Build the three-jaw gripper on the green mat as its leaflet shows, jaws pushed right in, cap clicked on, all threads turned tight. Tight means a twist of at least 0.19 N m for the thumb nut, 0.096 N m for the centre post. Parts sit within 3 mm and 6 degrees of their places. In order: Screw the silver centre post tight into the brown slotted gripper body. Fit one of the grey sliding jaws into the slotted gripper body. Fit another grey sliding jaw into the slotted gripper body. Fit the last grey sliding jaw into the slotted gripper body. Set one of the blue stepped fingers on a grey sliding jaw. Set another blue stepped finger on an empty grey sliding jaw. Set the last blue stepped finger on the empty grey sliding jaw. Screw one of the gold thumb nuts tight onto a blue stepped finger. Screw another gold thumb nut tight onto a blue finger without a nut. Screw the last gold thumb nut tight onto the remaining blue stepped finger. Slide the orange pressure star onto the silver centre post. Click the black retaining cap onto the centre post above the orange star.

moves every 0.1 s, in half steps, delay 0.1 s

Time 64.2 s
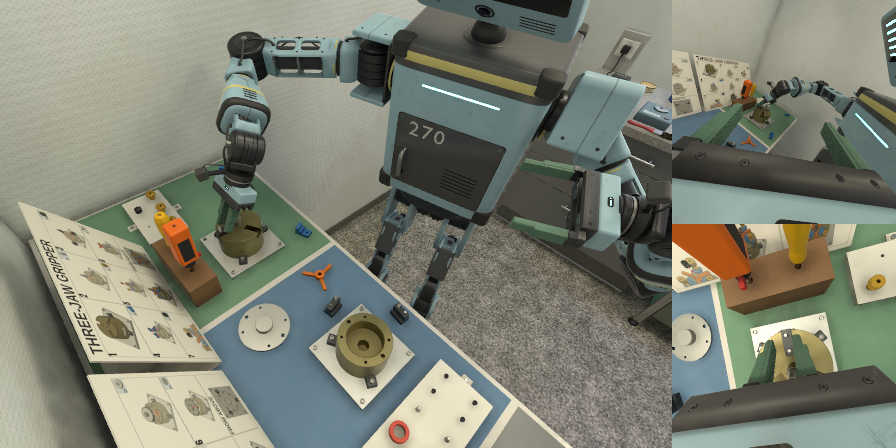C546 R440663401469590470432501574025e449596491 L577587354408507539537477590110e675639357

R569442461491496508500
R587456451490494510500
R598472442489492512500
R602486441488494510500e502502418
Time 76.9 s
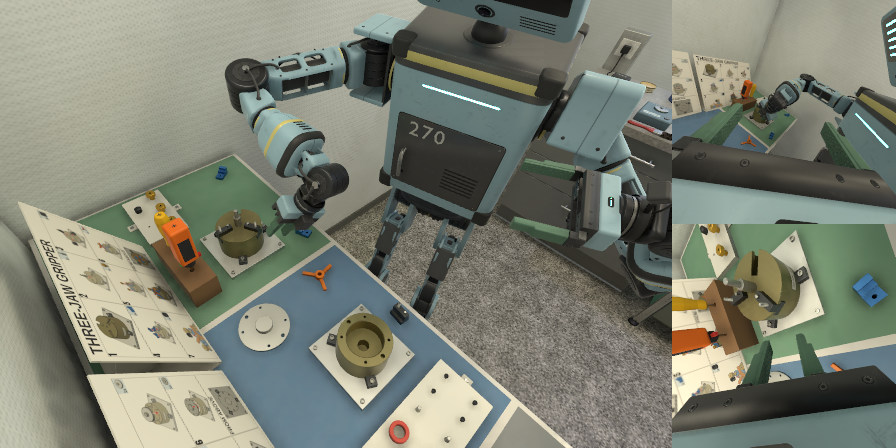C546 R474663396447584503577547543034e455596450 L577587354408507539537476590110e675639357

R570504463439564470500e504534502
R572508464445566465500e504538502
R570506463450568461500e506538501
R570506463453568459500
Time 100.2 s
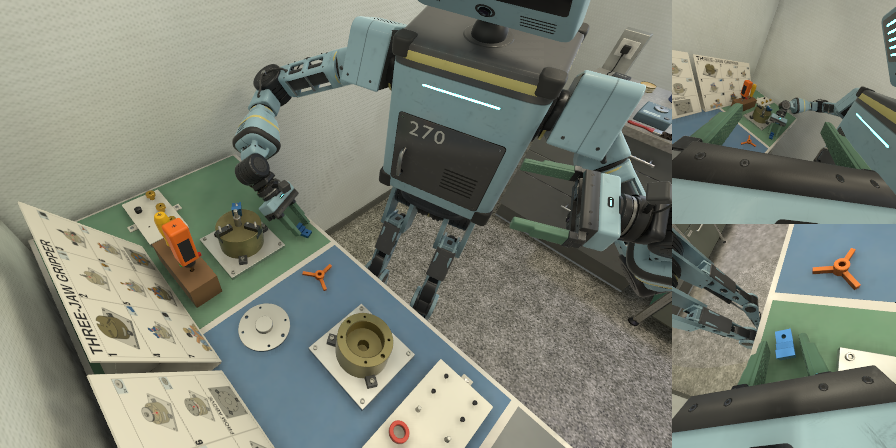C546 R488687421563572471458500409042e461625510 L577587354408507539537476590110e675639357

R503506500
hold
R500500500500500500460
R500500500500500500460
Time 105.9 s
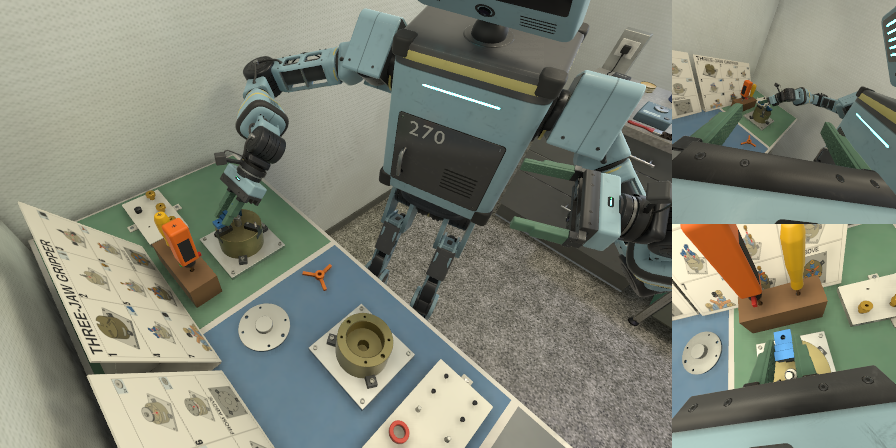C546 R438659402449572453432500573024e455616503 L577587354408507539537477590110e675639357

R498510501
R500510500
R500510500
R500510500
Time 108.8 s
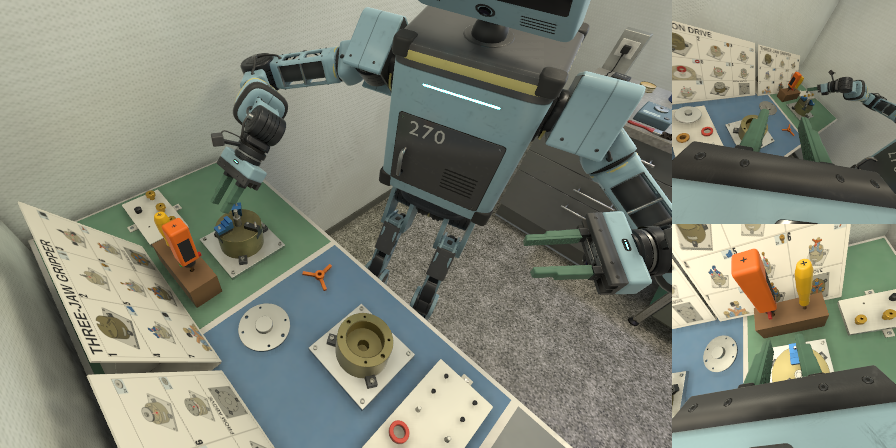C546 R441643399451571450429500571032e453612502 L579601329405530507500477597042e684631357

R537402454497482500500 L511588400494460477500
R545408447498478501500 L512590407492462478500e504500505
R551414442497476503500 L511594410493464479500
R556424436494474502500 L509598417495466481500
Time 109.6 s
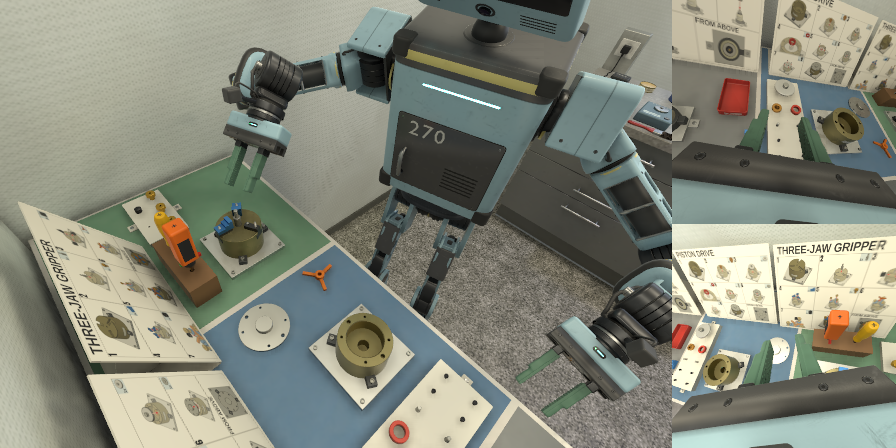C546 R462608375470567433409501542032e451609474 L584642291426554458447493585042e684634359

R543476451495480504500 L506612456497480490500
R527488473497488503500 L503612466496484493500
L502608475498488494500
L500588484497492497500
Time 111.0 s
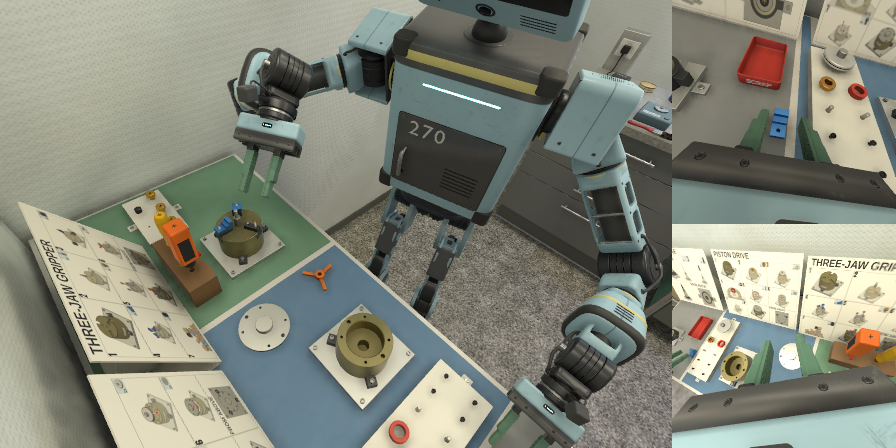C546 R470603366477564427405500530032e452608463 L586680280439557445434500575042e673649366

R499500498 L483530483
L484536484
L487532487
L491522492
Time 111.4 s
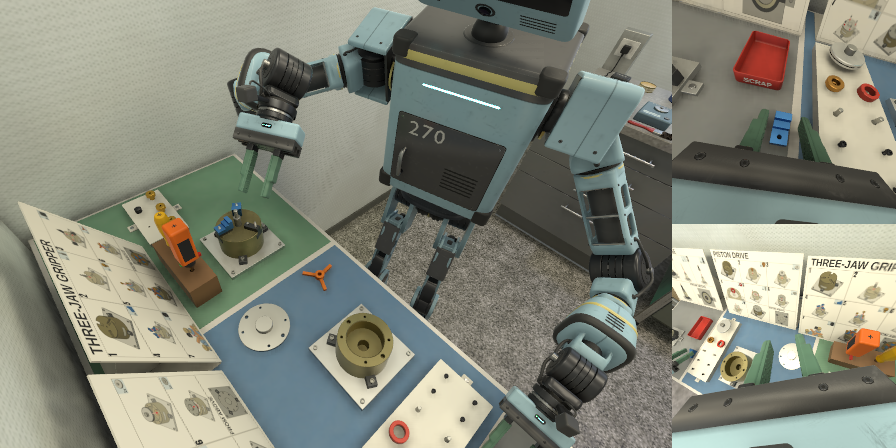C546 R470603366477565427405500530032e452608463 L583686277439558445433500574042e668651364

hold
hold
hold
L502502499500498500460
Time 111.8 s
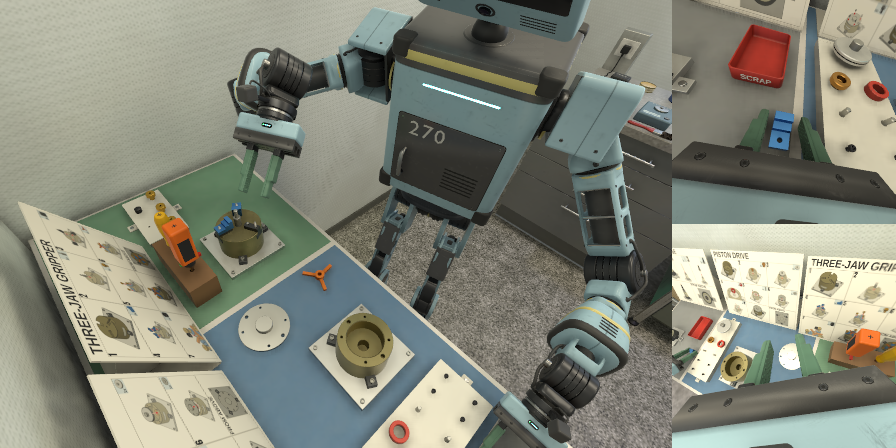C546 R470603366477564427405500530032e452608463 L581688276439558445433500574042e665651364

L502502499500498500460
L500500500500500500463
hold
hold
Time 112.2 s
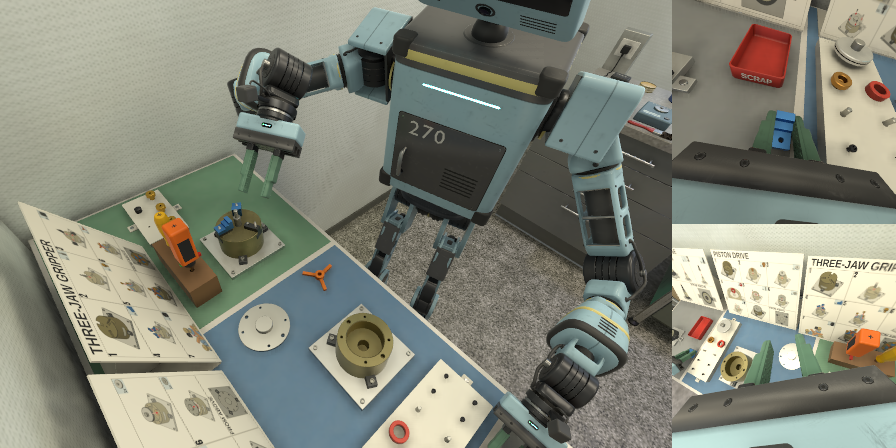C546 R470603366477564427405500530032e452608463 L582688276440558445433500574024e665652364

L500500500
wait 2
L500470500
L500438500
L500418500
L500422503
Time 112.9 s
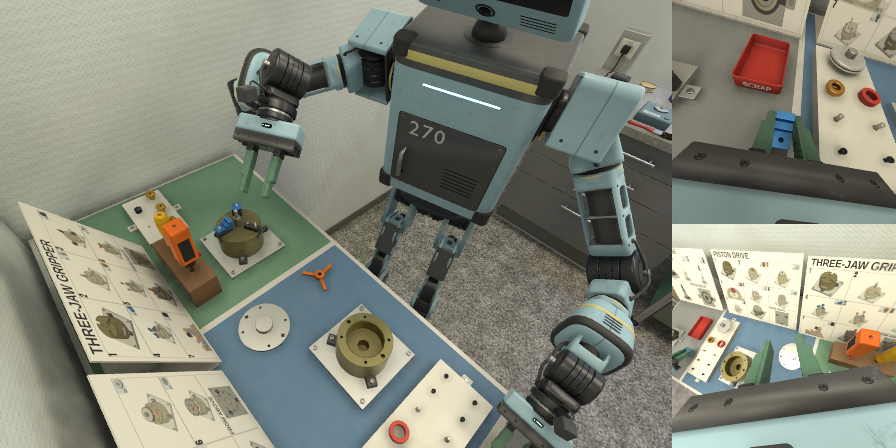C546 R470603366477564427405500530032e452608463 L582682275440558445433500574024e667650363

L500448500
L500480500
L500500500
hold
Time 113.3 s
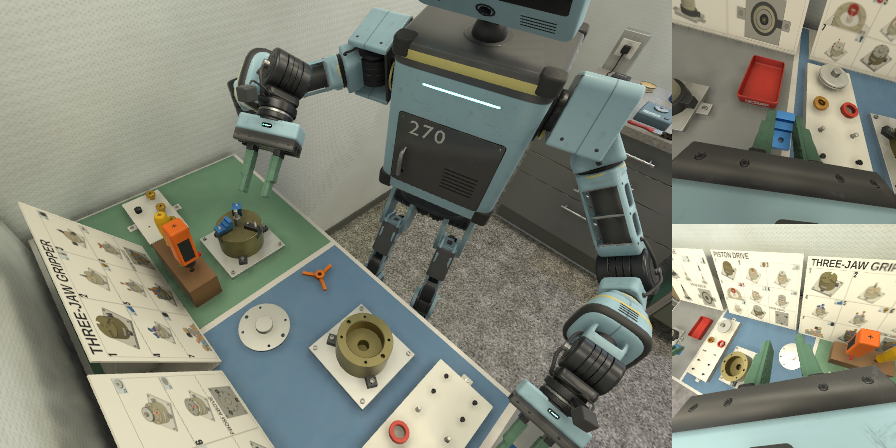C546 R470603366477565427405500530032e452609463 L582671276440558445433500574024e668647361

hold
B499497500
B498491500
B496483500
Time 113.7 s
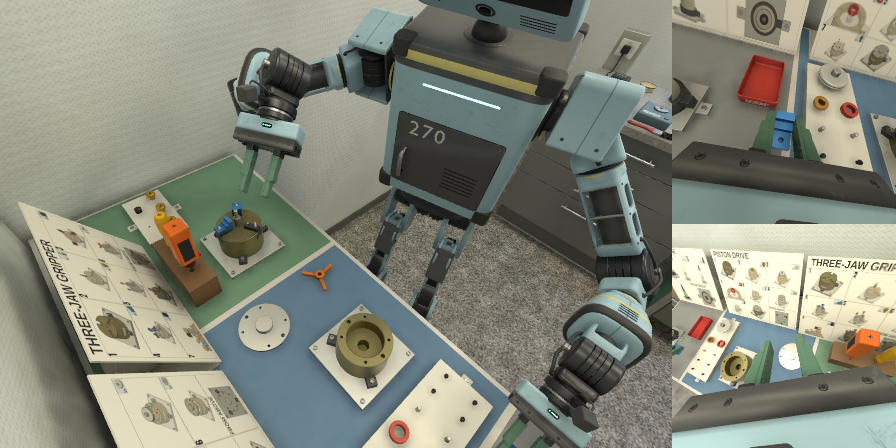C546 R470603366477565427405500530032e452608464 L581671276439558445433500574024e668647361

B495477500
B494472500
B493469500
B492467500
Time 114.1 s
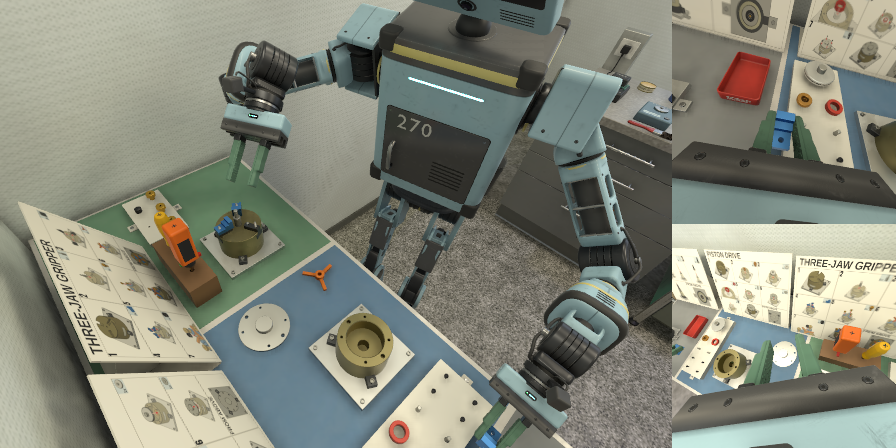C546 R461603375477565427405500530032e443608473 L572671285440558445433500574024e659647370

B492466500
B492466500
B492467500
B493471500
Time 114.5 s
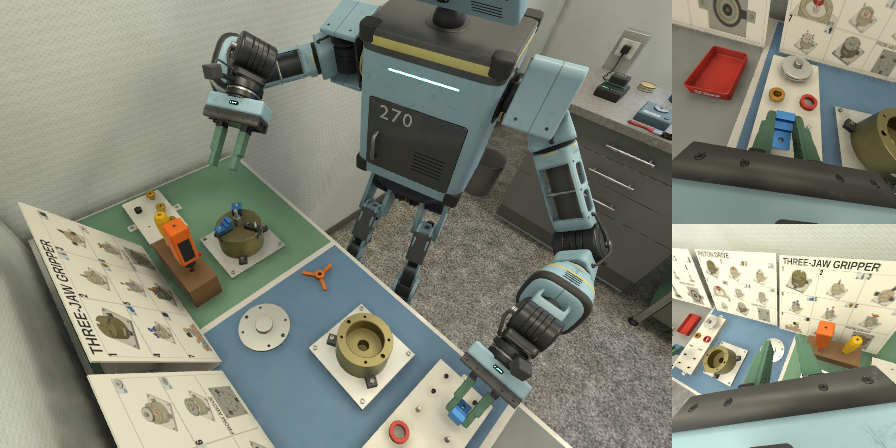C546 R452603385477564427405500530032e435608481 L563671295440558445433500574024e651647378

B494475500
B496480500
B497486500
B498493500
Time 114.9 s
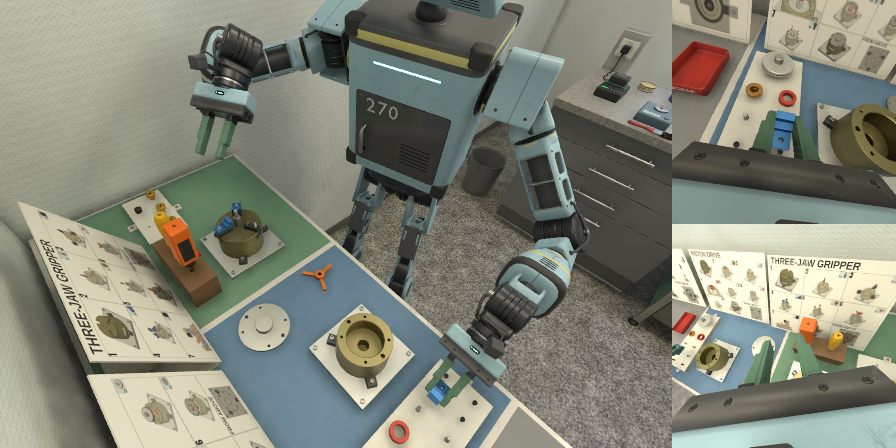C546 R444603393477564427405500530032e426608490 L555671303440558445433500574024e642648388

hold
hold
hold
hold
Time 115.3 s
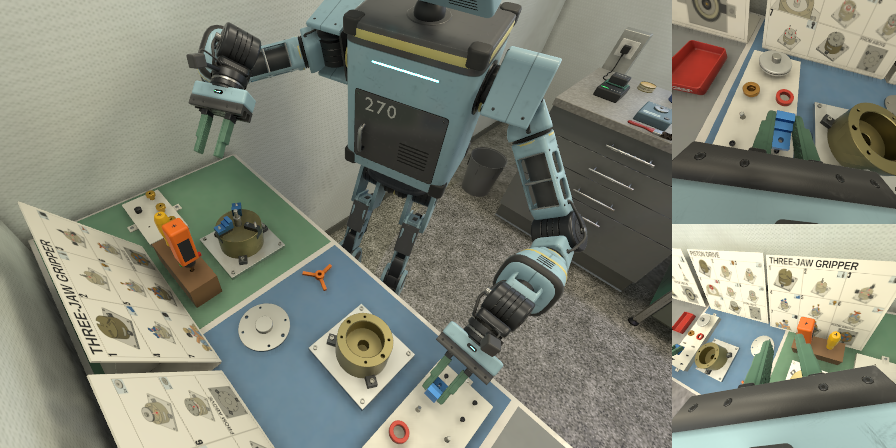C546 R444603393477564427405500530032e426608491 L556671303440558445433500574024e642648388

hold
hold
hold
L498496501
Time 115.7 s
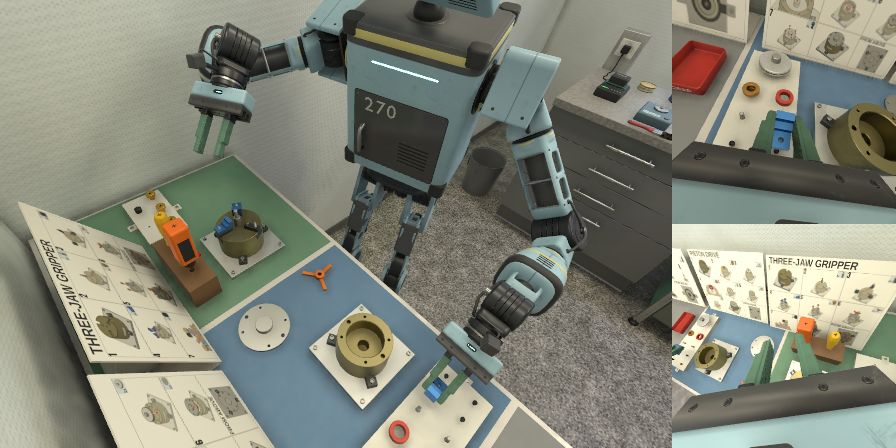C546 R444603393477564427405500530032e426608490 L555671303440558445433500574024e642647388

L484480516500504500500
L467462532500510500500
L447452552500516500500
L431452567500520500500
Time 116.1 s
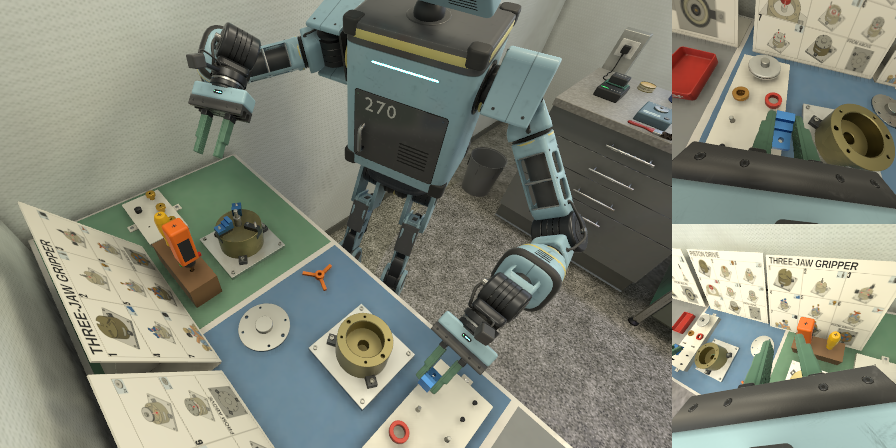C546 R444603393477564427405500530032e426608490 L551666308437558448436500577024e642647388

L419458578500522500500
L411466584500526500500
L411472587500526500500
L409478588501526502500
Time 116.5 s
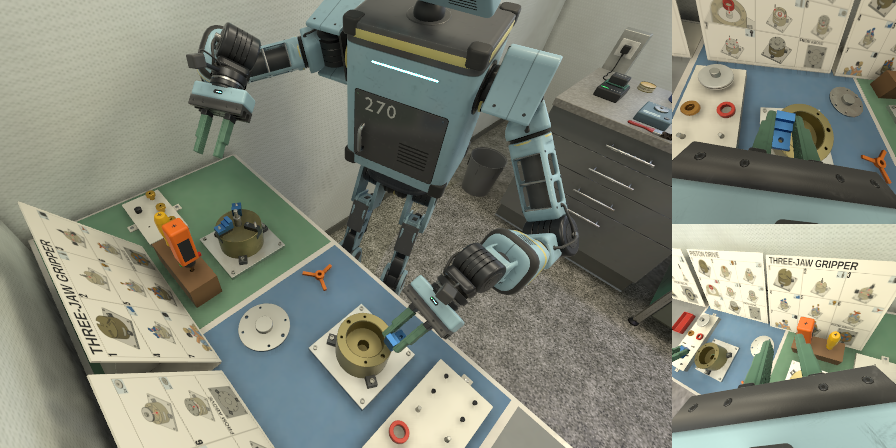C546 R444603393477565427405500530032e426608490 L533657324429558459450500587024e636648385

L411482587501526502500
L412484588500526500500
L411486590500526500500
L411490590500526500500
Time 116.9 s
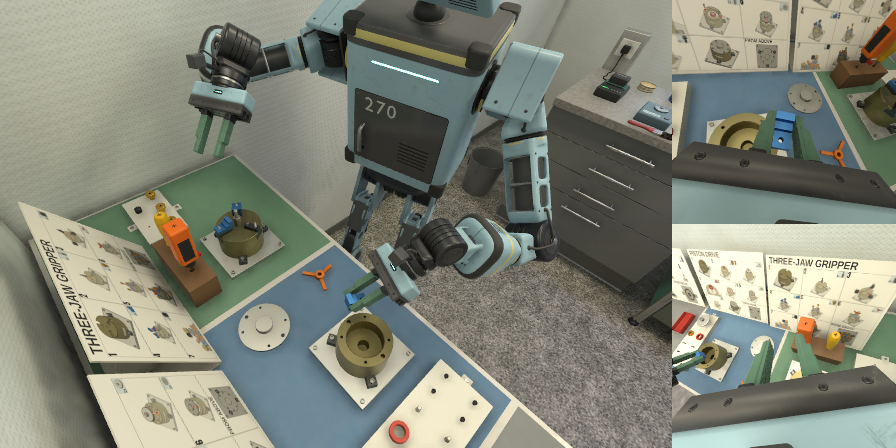C546 R444603393477565427405500530032e426608490 L513654343423558474468500595023e624650384

L411490590498528501500
L411492590498528501500
L411494590500526500500
L413496590500526500500
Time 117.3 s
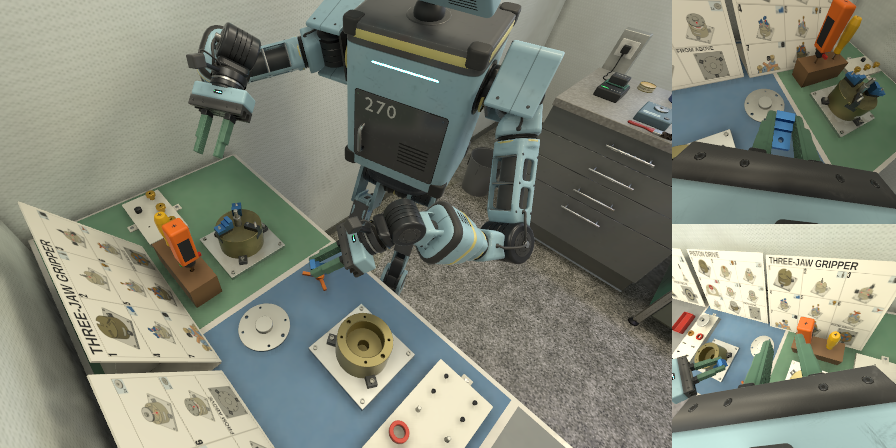C546 R444603393477565427405500530032e426608490 L494652363419558490487500599023e609651384

L413496590501526502500
L413498590501526502500
L413502590500526500500
L415504589500526500500
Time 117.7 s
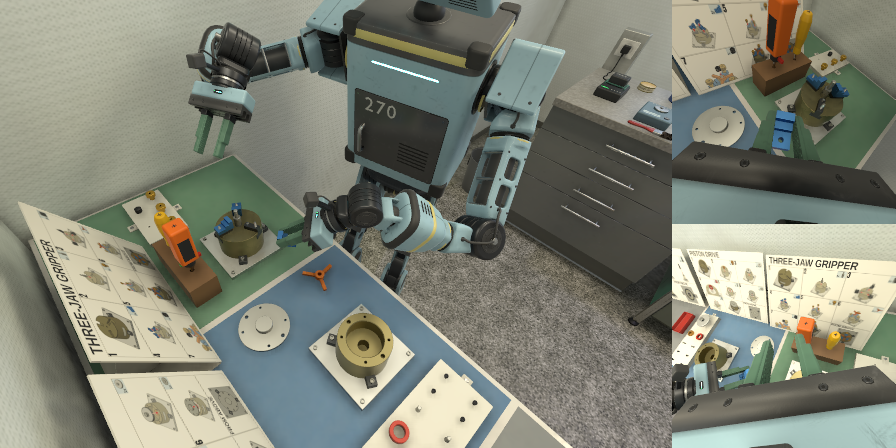C546 R444603393477565427405500530032e426608490 L475652382418557506507500600023e592650386

L417508584500524500500
L423512579500522500500
L437514568500520500500
L453514550498514501500
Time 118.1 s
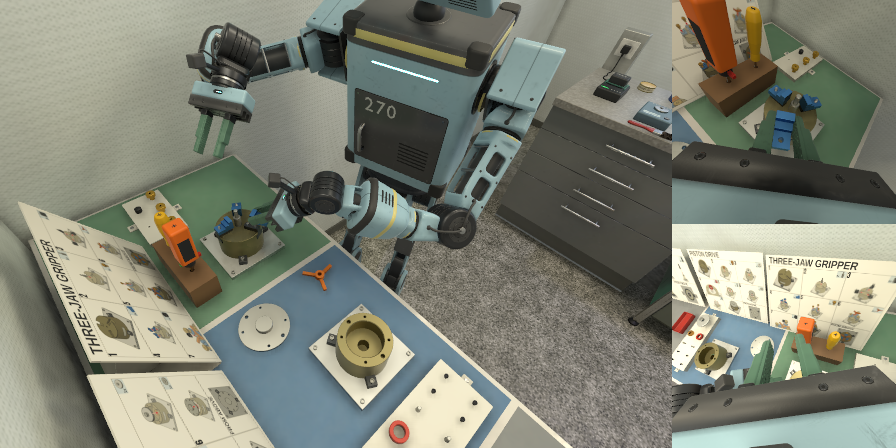C546 R444603393477565427405500530032e426608490 L457654400421558520524500597023e575647391

L470514530501508502500
L484512516501506502500
L494506505
hold
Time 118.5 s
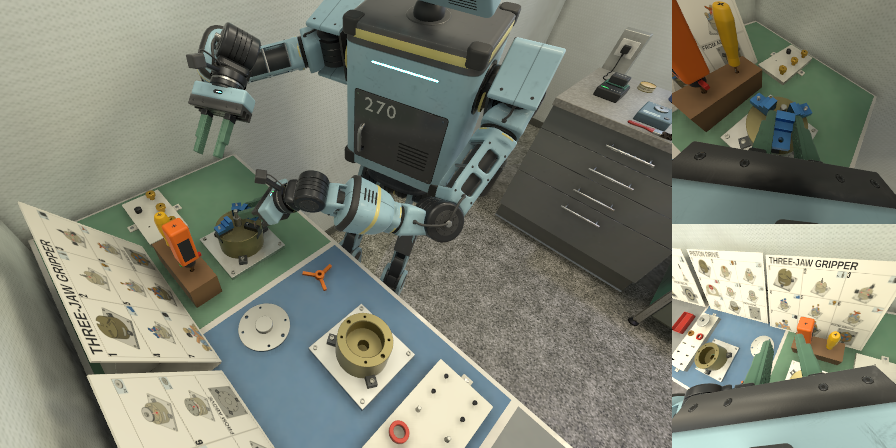C546 R444603393477565427405500530032e426608490 L451657406422557525531500595023e569645394

L500500500
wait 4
L500502500
L500506500
L502510499499498498500
L500512497
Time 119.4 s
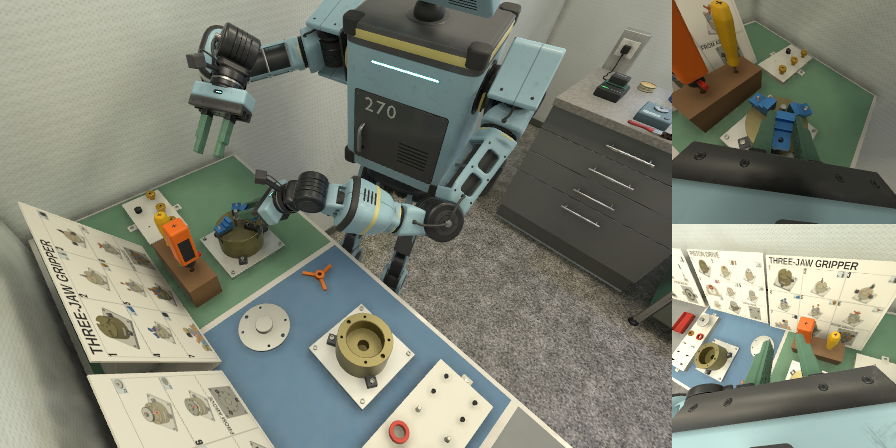C546 R444603393477564427405500530032e426608491 L451657406422557525531500595023e569645395

L500512497
L499510498
L500510500
L500510500
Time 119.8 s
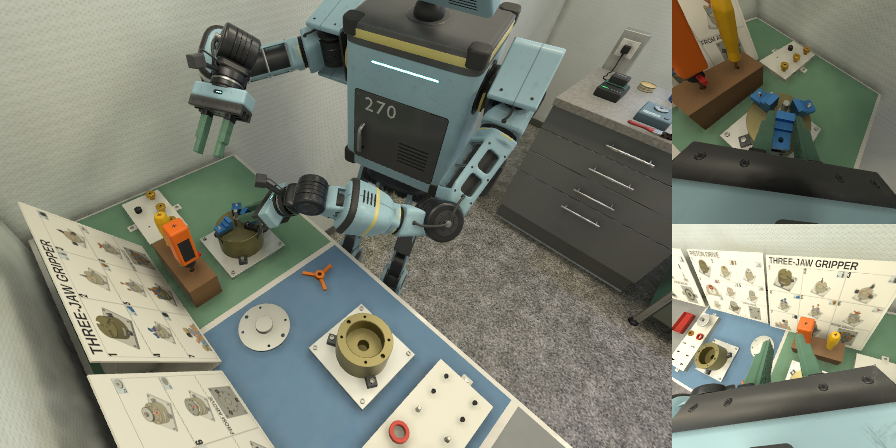C546 R444603393477565427405500530032e426608491 L451660405422558524530500595023e569646395

L502510499e501508507
L502510499
L500512500
L500510500
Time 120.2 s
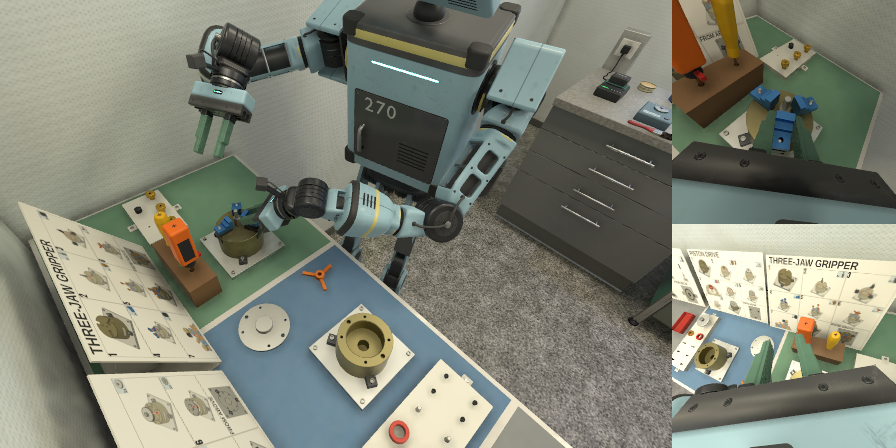C546 R444603393477565427405500530032e426609490 L451662405422558524530500595023e569647396

L500510500
L500510500
L500510500
L500510500
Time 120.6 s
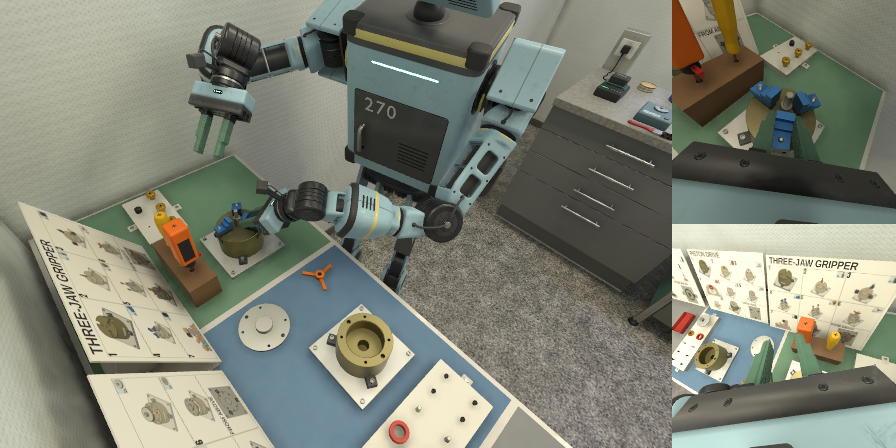C546 R444603393477564427405500530032e426608490 L451665405422558524530500595023e569647397

L500510500
L500512500
L500514500
hold
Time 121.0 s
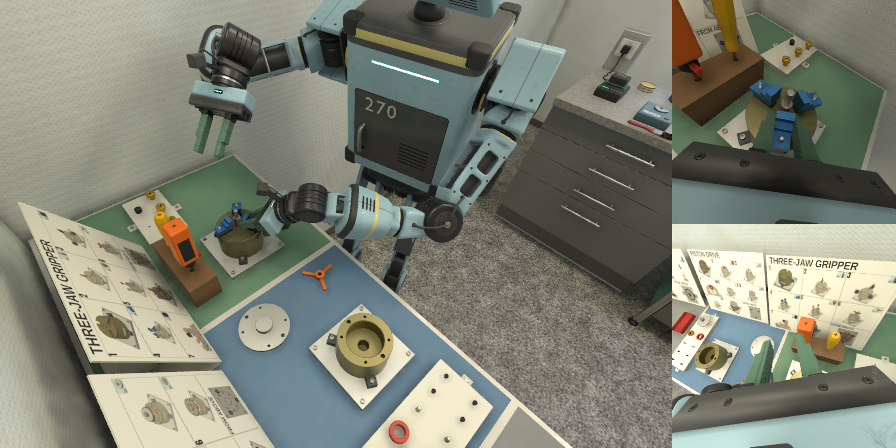C546 R444603393477564427405500530032e426608490 L451665405422557524530500595024e570648397

L500500500
hold
hold
hold
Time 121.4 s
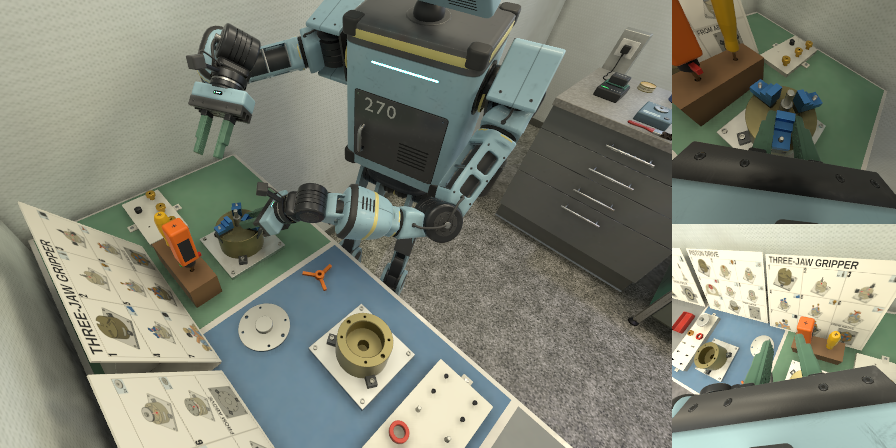C546 R444603393477565427405500530032e426609490 L451665405422558524530500595024e570648397

hold
hold
L500502500500500500510
L500502500500500500508
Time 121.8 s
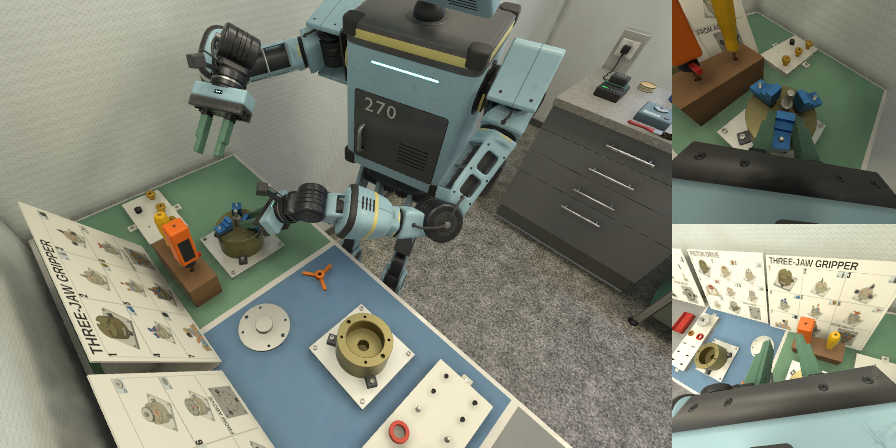C546 R444603393477564427405500530032e426608490 L451665405422558524530500595024e570648397

hold
hold
R491500505505502496500 L502490499
R470498514512506490500 L506472495499498498500
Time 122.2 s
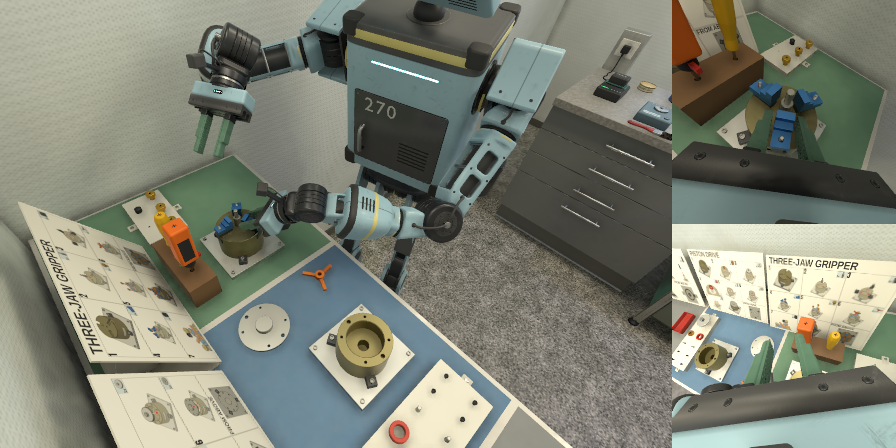C546 R444603393477565427405500530032e426608490 L451666405422558524530500595032e570648397

R446506526522512482510 L517456486500494497500
R427524540529516476500 L534446472501488494500
R416546546535520473500 L553450454501480494500
R413564546535520473500 L570458437499474493500
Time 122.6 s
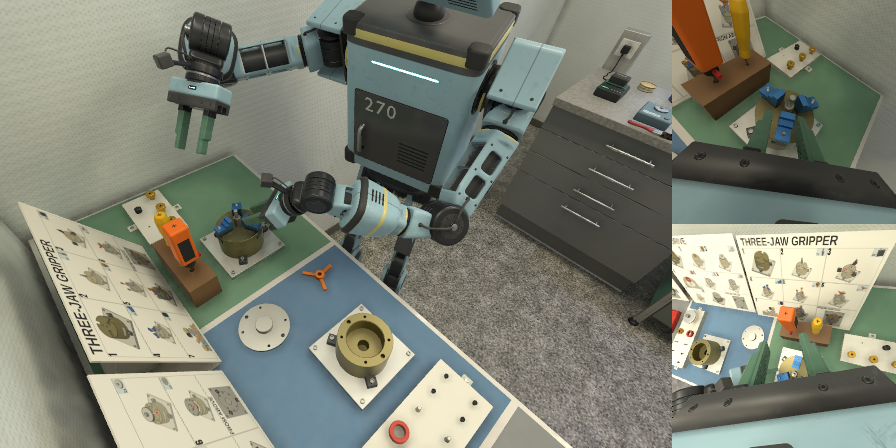C546 R431606400481579442409508540042e425606492 L457656401422560519523499597032e572646393

R419576544535520476500 L582474427501470492500
R422584544535522479500 L588480422501466492500
R431588539533520483500 L591488422501466492500e566512482
R435592538531518484500 L593494421501466492500
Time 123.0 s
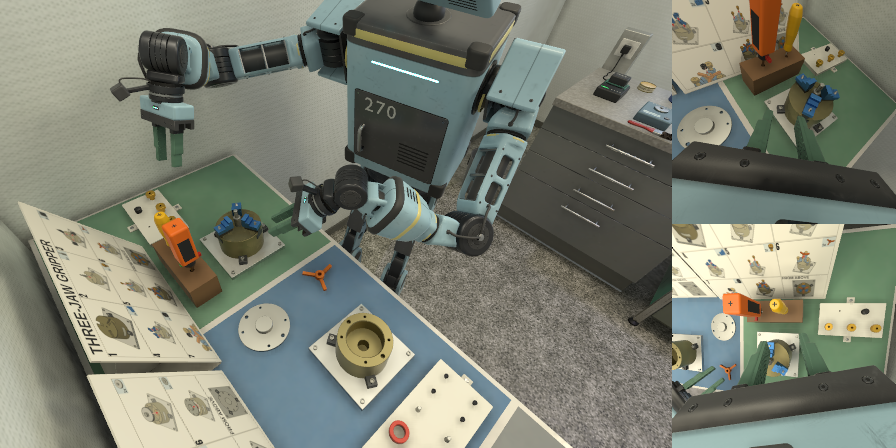C546 R412625410490595470419510558042e425607495 L477649383423564499497498600032e588648386

R442596533528516487500 L591498422501466494500
R446602532525516490500 L591500419499464496500
R453604528522514492500 L593500418499464496500
R459606523519512495500 L593502421500466497500
